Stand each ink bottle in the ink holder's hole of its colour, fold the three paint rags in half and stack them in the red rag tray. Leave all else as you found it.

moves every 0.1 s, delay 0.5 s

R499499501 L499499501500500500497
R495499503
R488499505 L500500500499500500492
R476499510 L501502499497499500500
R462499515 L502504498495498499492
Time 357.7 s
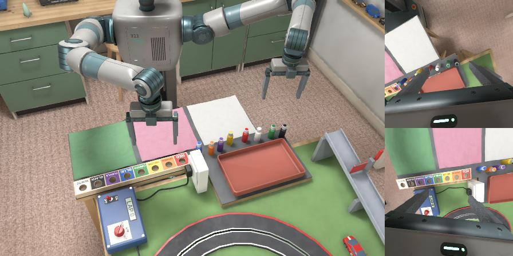C549 R471727432500600500600500504128e403673482 L592732496500600500600500504128e610667580

R450499520 L503506497494497499500
R443499523 L504507496494497499492
R440499524 L504508496494497499500
R440499524e438498512 L504508495493498499492
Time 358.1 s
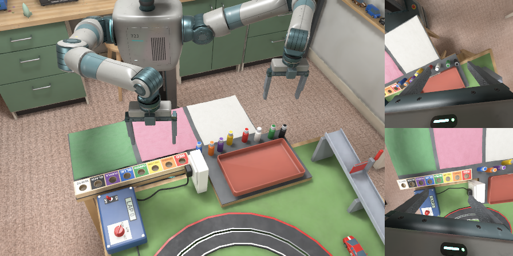C549 R469727433500600500600500504128e402673482 L592732496500600500600500504117e610667580

R440500524 L505508495493498499500
R440500525 L505508495493497499492
R440500525 L505507496493497499500
R439499524 L504508496493497499491
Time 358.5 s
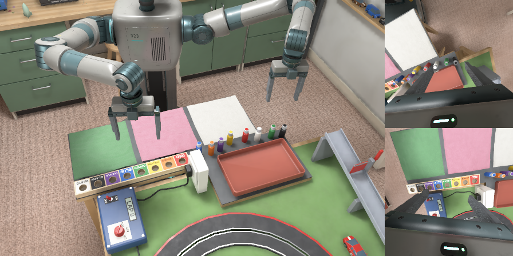C549 R454727439500600499600500504128e384672483 L593734495501600493600499507101e612671582

R439499524e446504524 L505507496493497499500
R440499524e447504527 L504508496493497499492
R440500524 L505507496493497499500
R440500524 L504508496494497499492
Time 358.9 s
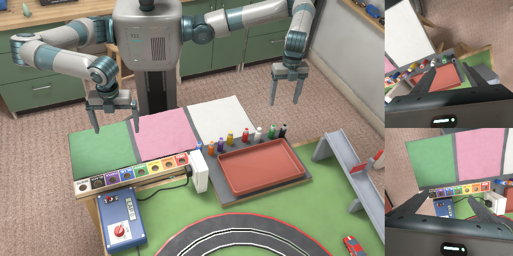C549 R432727447500600499600500504128e358672489 L595738493503599485599499510086e615679585

R440500524 L505508496494498499500
R440500524 L504508496494498499492
R440500524e455511536 L504508496493498499500
R440500525e457511538 L503508497493497499492e501506510
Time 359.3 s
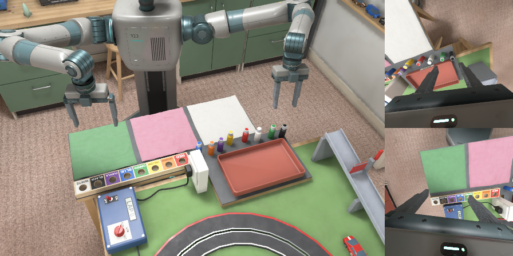C549 R412727454500600499600500504128e340673497 L597741491504597477599499514069e618688587

R440499525e459512540 L503507498493497498500e500496512
R440500525e461515540 L503507498493497499492
R440500524e464516540 L503508497493497499500
R440500523e466517541 L503508497493497499500
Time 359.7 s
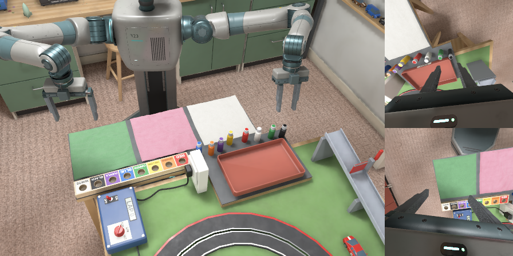C549 R393728461500600500600500504128e323677508 L598744489505595470599500516053e619696589

R440500523 L503510498
R440500524 L503513498497499499500
R440500524 L503516498
R440500524 L503518498499500500500
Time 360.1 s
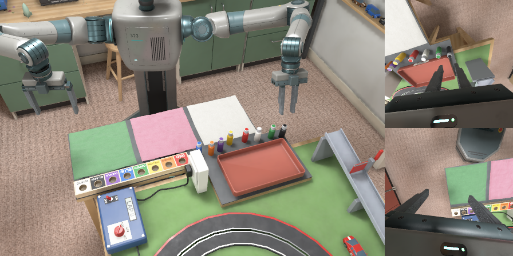C549 R373728469500600500600500504128e310681522 L600747488508593463598500519037e618693594

R444500523 L502518499
R448500521 L502516500
R459499517 L501513501
R470499512 L501509501
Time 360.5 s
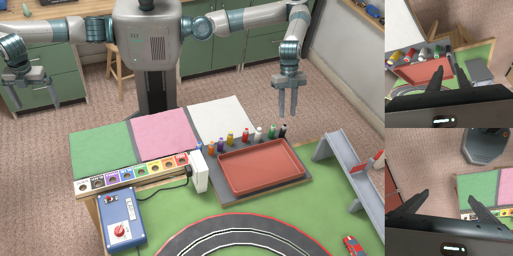C549 R354728476500600500600500504128e299688536 L601751487509591459598499521037e618691596

R482499508 L500505501
hold
hold
L500500501
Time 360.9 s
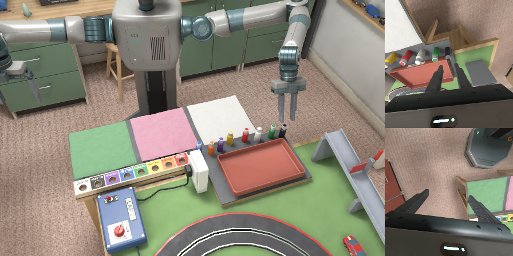C549 R336728483501600500600499504128e293695548 L601756486509591459598500521037e618691596

hold
hold
hold
hold
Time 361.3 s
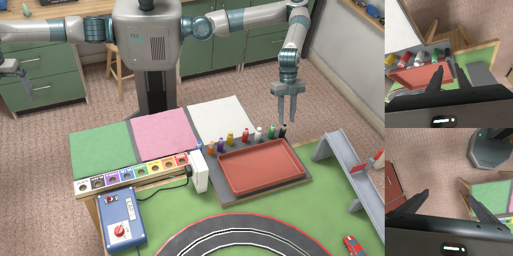C549 R332728485500600500600500504128e292696550 L601758486509591459598500521037e618691596

L500498502
hold
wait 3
L500502501
L500506501
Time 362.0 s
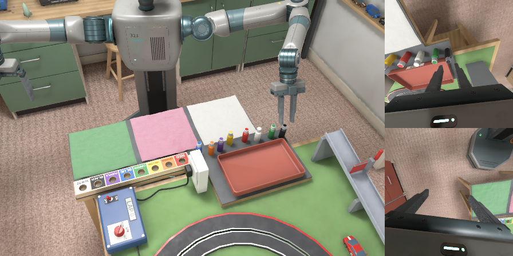C549 R332728485500600500600500504128e292696550 L602758486509591459598500521037e618691596

L500514501
L500521501
L500526501
L500528500
L499526500
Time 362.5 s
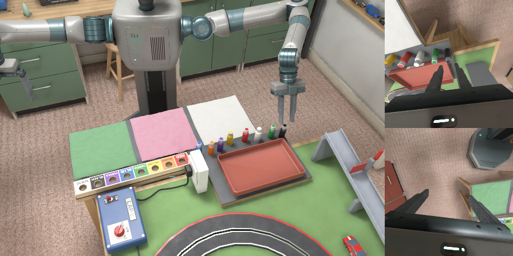C549 R332728485500600500600500504128e292696550 L602759486509591459598500521037e618691596

L500523500
L500517501500499500500
L500512501
hold
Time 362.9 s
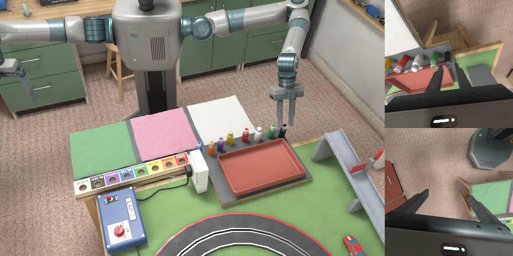C549 R332728485500600500600500504128e292696550 L602766486509591459598500521037e618692595

hold
hold
L500499501500500500496
hold
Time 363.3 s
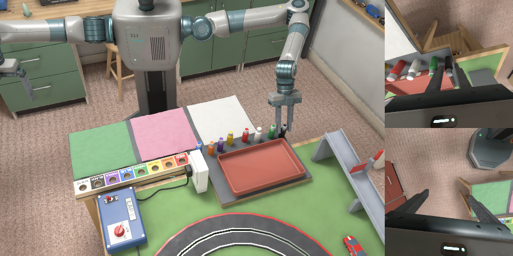C549 R332728485500600500600500504128e292696550 L602773486509591459598500522037e619694594

L500499501500500500496
hold
L500499501500500500496
hold
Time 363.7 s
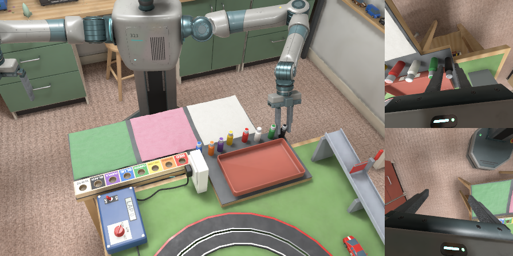C549 R332728485500600500600500504128e292696550 L602774486509591459598500522033e619695593

L500499501500500500496
hold
hold
hold
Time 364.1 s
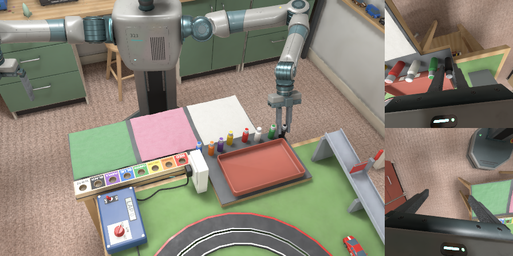C549 R332728485500600500600500504128e292696550 L602774486509591459598500522025e619695593

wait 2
L500494501
L500487501
L500474501
L499462501
L499449501499501500500
L497443500
L486444496499502500500
L472453492500503501500
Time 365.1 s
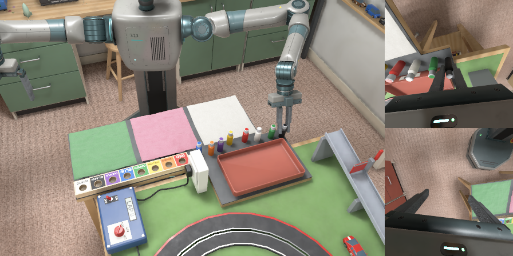C549 R332728485500600500600500504128e292696550 L602773486509591459598500522024e619694594

R500499501 L462469488500503501500
L458485488500503501500e506584445
L456495487500504500500e498590434
Re500497502 L450498485500504500500e489582425
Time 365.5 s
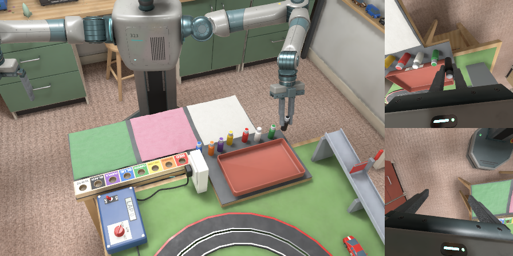C549 R332728485500600500600500504128e292696550 L601756486509590458598500521024e618691596

L443498483500505499500e483558423
L438498481500505499500e482532429
L437499481500505499500e483510438
L437499481500505500500e484496445
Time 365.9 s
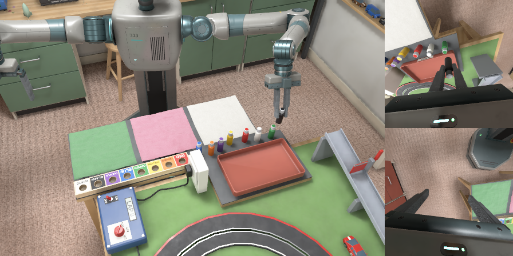C549 R332728485500600500600500504128e292696550 L589746482507591458598501518024e620713581

L438499482500505501500e482489447
L438499482500505501500e479487447
L438499482500505501500e477484448
L438499482500505500500e475484448
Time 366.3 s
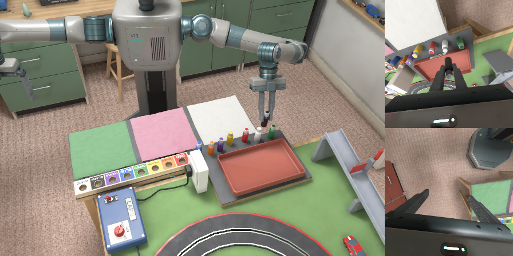C549 R332728484500600500600500504128e292695551 L572746476506591458599500513024e615727558

L439499482500505500500e471485448
L439499482500506500500e469483450
L439499482500506501500e468485453
L439499482499505501500e464481454
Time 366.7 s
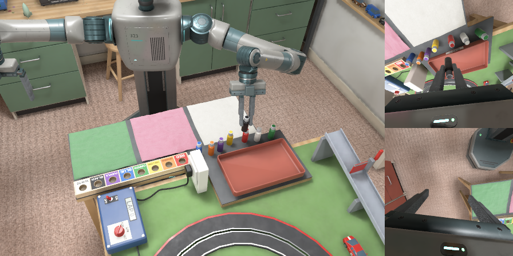C549 R332728485500600500600500504128e292695551 L551746469503591458600500508024e609723540

L439499482499505501500e461485455
L439499482499505500500
L439499482500505500500
L439499482500505501500e452494459
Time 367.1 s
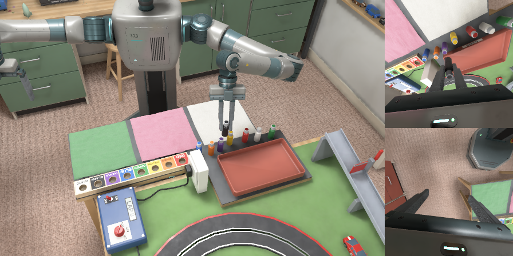C549 R332728485500600500600500504128e292695551 L531746463501591458600500502024e599718523

Re500498500 L439499482500505501500e454486464
L439499482499505501500e453485467
L439499482499505500500e450488468
L439499482499505501500e450494471
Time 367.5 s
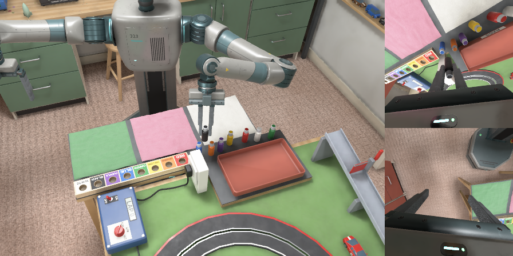C549 R332728485500600500600500504128e292695551 L511746456499591458600500496024e585714508

L439499482499505501500
L440499482499505501500
L440498482499505500500
L440498482499505500500
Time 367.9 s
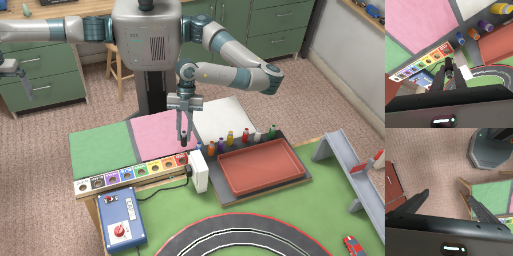C549 R332728485500600500600500504128e292695551 L491746450496591458600500491024e570709496

L439499482499505500500
L439500483499505501500
L439499482499505501500
L440499482499505501500e445497491
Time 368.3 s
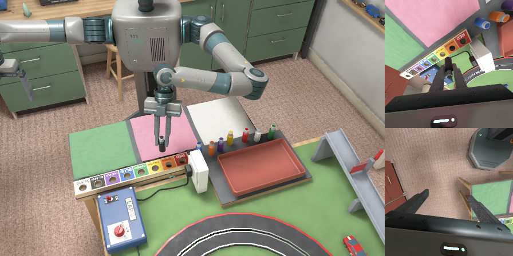C549 R332728485500600500600500504128e292695551 L470746443494591458599500485024e552708487

L440498482499505501500e442495493
L440499482499505501500e443494496
L440501482499505500500
L442507481499505500500
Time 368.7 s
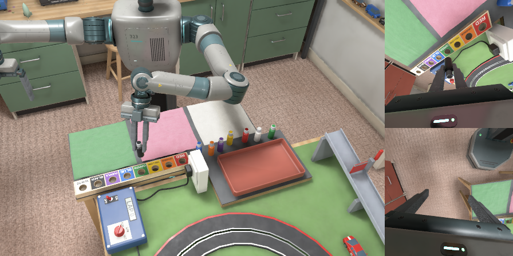C549 R331728485500600500600500504128e292695551 L450746437492591459598500480024e534707482

L449515480499505501500e445513502
L465528481
L482537484
L495538487
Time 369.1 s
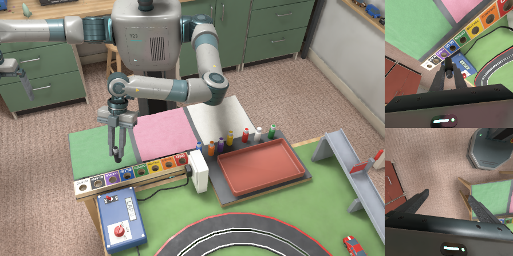C549 R332728485500600500600500504128e292695551 L430746430489591459597500475024e515705480

L502533491
L503523494
L502515497
L502507499
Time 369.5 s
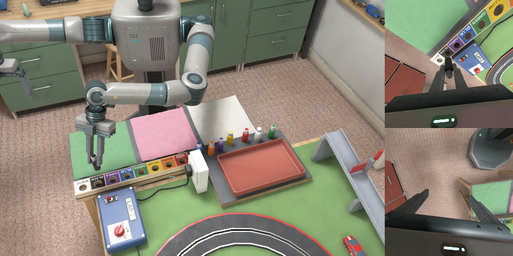C549 R331728485500600500600500504128e292695551 L414752424487591460595500470024e500710480

hold
hold
hold
hold
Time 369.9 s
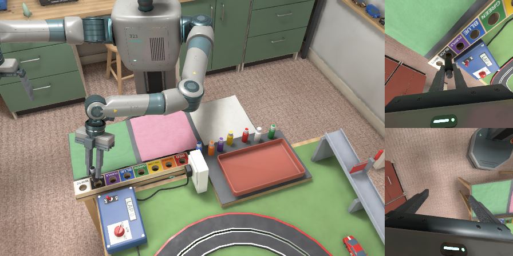C549 R332728485500600500600500504128e292695551 L414763420487590459595501470024e500716480

hold
hold
L502498501
hold
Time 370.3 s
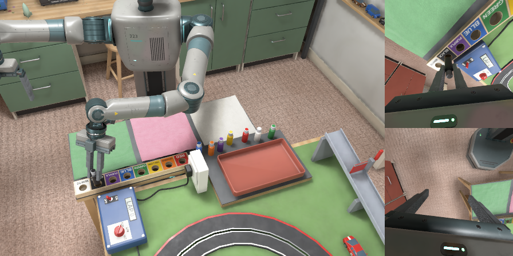C549 R332728485500600500600500504128e292695551 L414764420487590459595501470024e501717480

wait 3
L501500501
L501503500500500499500
L501505500
L501506500
L501506500
L501506501
L501506501
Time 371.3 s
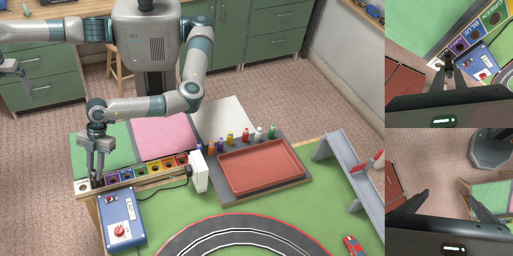C549 R332728485500600500600500504128e292695551 L414765420487590459595500470024e501717480

L500506501
L501507501
L501507501
L501507501
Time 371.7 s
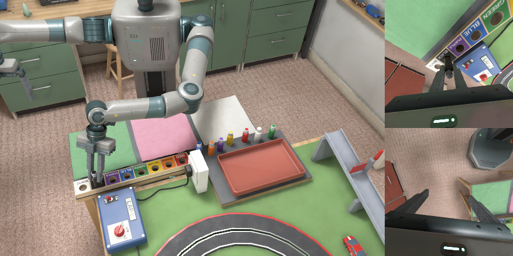C549 R332728485500600500600500504128e292695551 L414767419487591460595500470024e500718481

L501506501
L501506501
L501506501
L501506501
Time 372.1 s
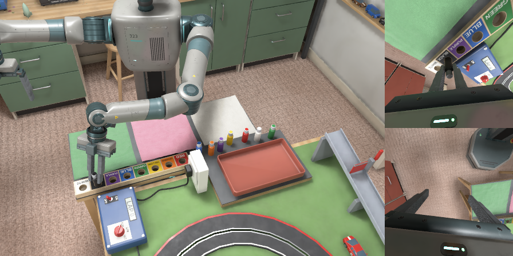C549 R332728485500600500600500504128e292695551 L414769419487591460595500470024e500720481

L501506501
L501499501
hold
hold
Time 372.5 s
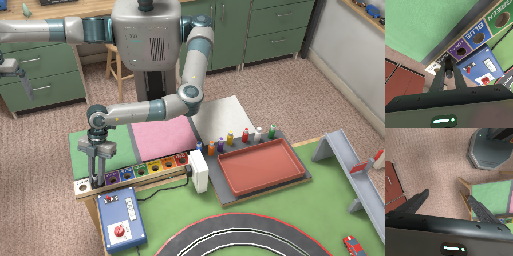C549 R332728485500600500600500504128e292695551 L414772419487591460595500470024e500721481

hold
hold
hold
L501499501501500500511
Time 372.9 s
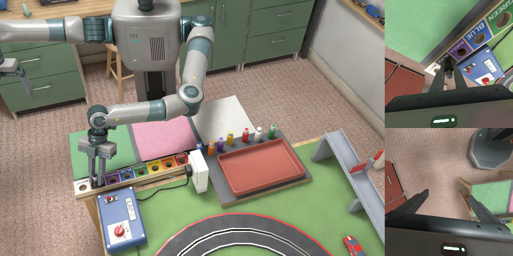C549 R332728485500600500600500504128e292695551 L414772419487590459595500470024e500722481

hold
hold
hold
hold
hold
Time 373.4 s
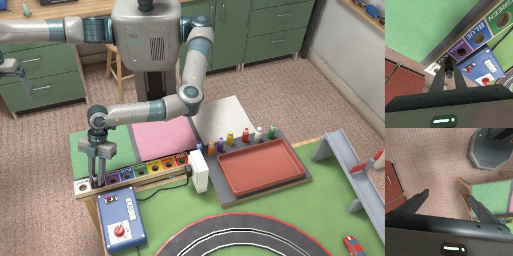C549 R332728485500600500600500504128e292695551 L414772419487591460595500470036e500722481

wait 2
L501491501499500500500
L501482501
L501470501
L501462502499500500500
L503455503
L508452504
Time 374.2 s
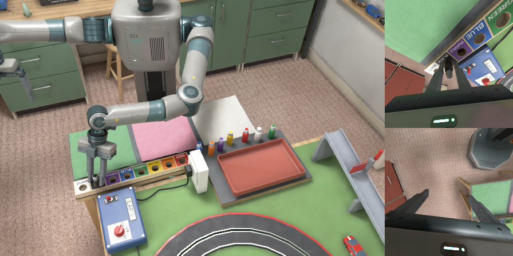C549 R332728485500600500600500504128e292695551 L414772419487591460595500470035e500721481

L523458509e521477498
L538467514
L553481519
L559490522
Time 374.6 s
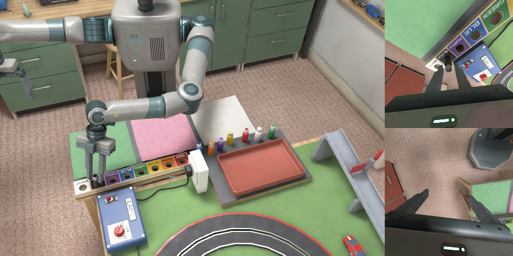C549 R332728485500600500600500504128e292695551 L414763419488590459595499470035e500715480

L562497523
L562499523
L563500524e562506508
L563500524
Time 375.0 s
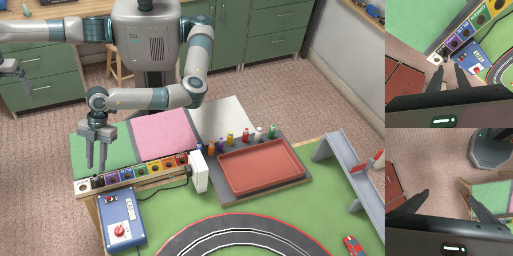C549 R331728485500600500600500504128e292695551 L422750422488590459595499470035e510709480

L564500524
L564500524501500500500
L564500524
L563500524
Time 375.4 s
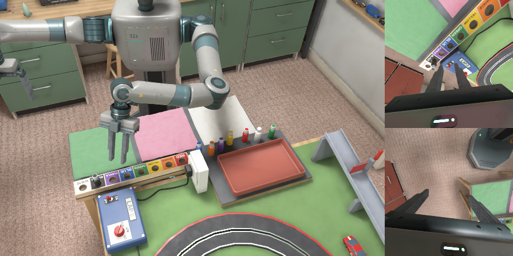C549 R332728485500600500600500504128e292695551 L441749430487590458595499470035e531712481

L563499524
L563500524e558504530
L563500524e556503533
L562500524e555501536
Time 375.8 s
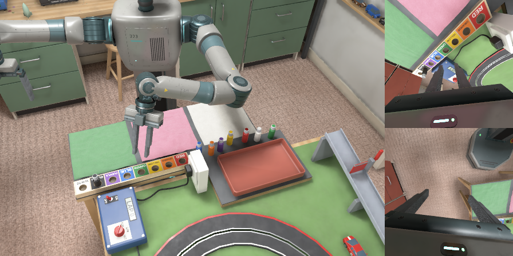C549 R332728485500600500600500504128e292695551 L461749437487590458595500470035e551714487

L562500524
L562500524
L563499523
L563499524
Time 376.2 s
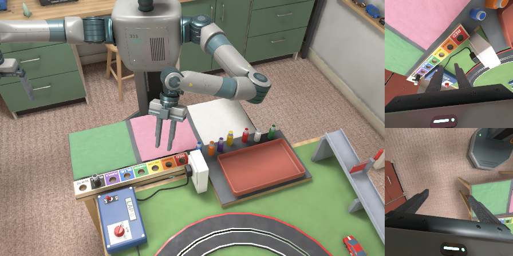C549 R332728485500600500600500504128e292695551 L482749445487590458595500470035e570715496

L563499523
L562499524
L562499523
L562500524
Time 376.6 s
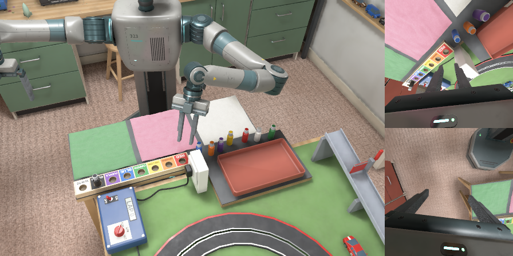C549 R332728485500600500600500504128e292695551 L502749453487590459595500469035e588716510

L562499523
L562499524
L562499523
L562499523
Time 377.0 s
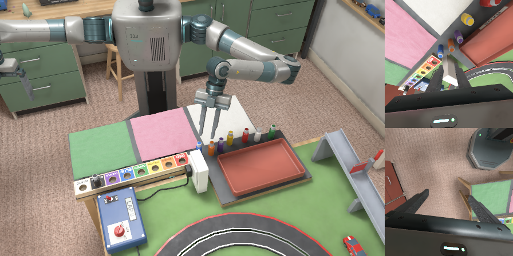C549 R332728485500600500600500504128e292695551 L522749460487590459595500469035e603716529

L562500523
L561499523
L558499522
L555499521
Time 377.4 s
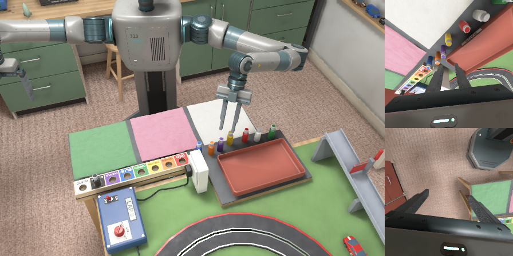C549 R332728485500600500600500504128e292695551 L542749468487590459595500469035e614715550

L550499519
L547500518
L542504516
L538511515
